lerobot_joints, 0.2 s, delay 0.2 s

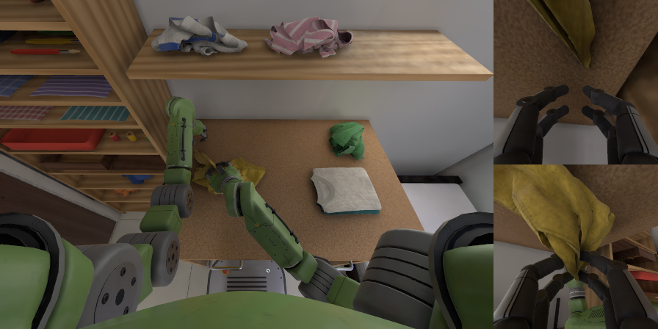R joints -49 -28 44 109 136 92 74, 435 107 935, 68 37 -64, -53 84 -8, 3, tips 18 -12 146, 18 8 144, -18 8 145, -18 -9 147. L joints 3 19 31 61 34 -111 -50, 676 238 847, 34 4 -94, -12 99 0, 20, tips 18 18 147, 18 -18 146, -18 -18 147, -18 18 147. Torso joints 663. Base. Head 0 57. Camera 109 4 1496, 53 0 -84, 0 -100 0
{"right_j1.pos": -49.4, "right_j2.pos": -27.5, "right_j3.pos": 44.1, "right_j4.pos": 108.8, "right_j5.pos": 136.3, "right_j6.pos": 91.8, "right_j7.pos": 74.2, "right_grip.pos": 3, "right_thumb_x.pos": 18.4, "right_thumb_y.pos": -11.7, "right_thumb_z.pos": 145.6, "right_index_x.pos": 18.4, "right_index_y.pos": 7.5, "right_index_z.pos": 144.0, "right_middle_x.pos": -18.4, "right_middle_y.pos": 7.7, "right_middle_z.pos": 145.4, "right_ring_x.pos": -18.4, "right_ring_y.pos": -9.5, "right_ring_z.pos": 146.7, "left_j1.pos": 3.1, "left_j2.pos": 19.1, "left_j3.pos": 31.0, "left_j4.pos": 61.1, "left_j5.pos": 34.5, "left_j6.pos": -110.7, "left_j7.pos": -50.4, "left_grip.pos": 16, "left_thumb_x.pos": 18.3, "left_thumb_y.pos": 17.7, "left_thumb_z.pos": 146.7, "left_index_x.pos": 18.4, "left_index_y.pos": -18.4, "left_index_z.pos": 146.4, "left_middle_x.pos": -18.4, "left_middle_y.pos": -18.2, "left_middle_z.pos": 146.8, "left_ring_x.pos": -18.4, "left_ring_y.pos": 18.1, "left_ring_z.pos": 146.9, "t1.pos": 663.3, "forward.pos": 0.0, "left.pos": 0.0, "turn_left.pos": 0.0, "pan.pos": 0.0, "tilt.pos": 57.3}

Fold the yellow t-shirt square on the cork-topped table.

{"right_j1.pos": -50.3, "right_j2.pos": -30.2, "right_j3.pos": 44.8, "right_j4.pos": 112.1, "right_j5.pos": 135.1, "right_j6.pos": 92.6, "right_j7.pos": 74.4, "right_grip.pos": 0, "right_thumb_x.pos": 18.2, "right_thumb_y.pos": 11.5, "right_thumb_z.pos": 133.1, "right_index_x.pos": 18.4, "right_index_y.pos": -22.0, "right_index_z.pos": 126.5, "right_middle_x.pos": -18.4, "right_middle_y.pos": -23.4, "right_middle_z.pos": 125.1, "right_ring_x.pos": -18.4, "right_ring_y.pos": 22.8, "right_ring_z.pos": 124.5, "left_j1.pos": 2.9, "left_j2.pos": 18.5, "left_j3.pos": 31.4, "left_j4.pos": 61.7, "left_j5.pos": 34.6, "left_j6.pos": -111.2, "left_j7.pos": -50.0, "left_grip.pos": 16, "left_thumb_x.pos": 18.3, "left_thumb_y.pos": 17.7, "left_thumb_z.pos": 146.7, "left_index_x.pos": 18.4, "left_index_y.pos": -18.5, "left_index_z.pos": 146.4, "left_middle_x.pos": -18.4, "left_middle_y.pos": -18.2, "left_middle_z.pos": 147.0, "left_ring_x.pos": -18.4, "left_ring_y.pos": 18.5, "left_ring_z.pos": 147.0, "t1.pos": 663.8, "forward.pos": -0.1, "left.pos": 0.0, "turn_left.pos": 0.0, "pan.pos": 0.0, "tilt.pos": 57.3}
